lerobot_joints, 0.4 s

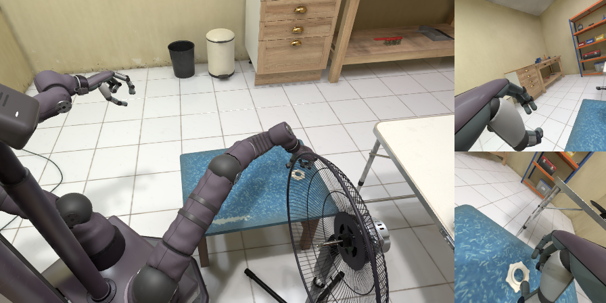R joints -13 62 -16 59 -49 46 79, 823 -243 446, 0 0 -100, 71 -71 0, 28, tips 15 11 122, 15 73 122, 7 35 80, -9 32 70, -22 32 63. L joints -25 -44 -11 132 -42 29 38, 429 302 811, 50 -30 -81, -87 -18 -47, 34, tips 15 -17 139, 24 -66 140, 6 -66 141, -9 -32 70, -22 -32 62. Torso joints 44. Camera -80 -558 1406, 57 45 -69, 61 -79 -2
{"right_j1.pos": -13.4, "right_j2.pos": 61.9, "right_j3.pos": -16.1, "right_j4.pos": 59.4, "right_j5.pos": -48.9, "right_j6.pos": 46.2, "right_j7.pos": 79.5, "right_grip.pos": 25, "right_thumb_x.pos": 15.3, "right_thumb_y.pos": 10.8, "right_thumb_z.pos": 121.9, "right_index_x.pos": 14.7, "right_index_y.pos": 73.1, "right_index_z.pos": 122.3, "right_middle_x.pos": 6.7, "right_middle_y.pos": 35.3, "right_middle_z.pos": 80.2, "right_ring_x.pos": -9.0, "right_ring_y.pos": 32.2, "right_ring_z.pos": 70.2, "right_little_x.pos": -22.2, "right_little_y.pos": 31.9, "right_little_z.pos": 62.9, "left_j1.pos": -25.4, "left_j2.pos": -43.5, "left_j3.pos": -11.0, "left_j4.pos": 132.5, "left_j5.pos": -41.9, "left_j6.pos": 28.8, "left_j7.pos": 38.2, "left_grip.pos": 30, "left_thumb_x.pos": 15.0, "left_thumb_y.pos": -16.9, "left_thumb_z.pos": 139.3, "left_index_x.pos": 23.9, "left_index_y.pos": -65.9, "left_index_z.pos": 140.4, "left_middle_x.pos": 6.3, "left_middle_y.pos": -66.4, "left_middle_z.pos": 140.6, "left_ring_x.pos": -8.9, "left_ring_y.pos": -32.2, "left_ring_z.pos": 69.7, "left_little_x.pos": -22.3, "left_little_y.pos": -32.0, "left_little_z.pos": 62.5, "t1.pos": 43.5}

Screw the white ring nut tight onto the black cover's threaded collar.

{"right_j1.pos": -13.5, "right_j2.pos": 62.1, "right_j3.pos": -16.3, "right_j4.pos": 59.7, "right_j5.pos": -49.1, "right_j6.pos": 45.8, "right_j7.pos": 79.8, "right_grip.pos": 25, "right_thumb_x.pos": 14.5, "right_thumb_y.pos": 11.0, "right_thumb_z.pos": 121.6, "right_index_x.pos": 15.2, "right_index_y.pos": 72.2, "right_index_z.pos": 122.7, "right_middle_x.pos": 6.7, "right_middle_y.pos": 35.2, "right_middle_z.pos": 80.2, "right_ring_x.pos": -8.9, "right_ring_y.pos": 32.3, "right_ring_z.pos": 69.8, "right_little_x.pos": -22.2, "right_little_y.pos": 31.9, "right_little_z.pos": 63.0, "left_j1.pos": -25.4, "left_j2.pos": -43.6, "left_j3.pos": -10.8, "left_j4.pos": 132.6, "left_j5.pos": -41.9, "left_j6.pos": 28.8, "left_j7.pos": 38.4, "left_grip.pos": 30, "left_thumb_x.pos": 14.9, "left_thumb_y.pos": -17.1, "left_thumb_z.pos": 139.2, "left_index_x.pos": 23.9, "left_index_y.pos": -66.0, "left_index_z.pos": 140.4, "left_middle_x.pos": 6.3, "left_middle_y.pos": -66.5, "left_middle_z.pos": 140.7, "left_ring_x.pos": -8.9, "left_ring_y.pos": -32.2, "left_ring_z.pos": 69.8, "left_little_x.pos": -22.3, "left_little_y.pos": -32.0, "left_little_z.pos": 62.6, "t1.pos": 43.5}
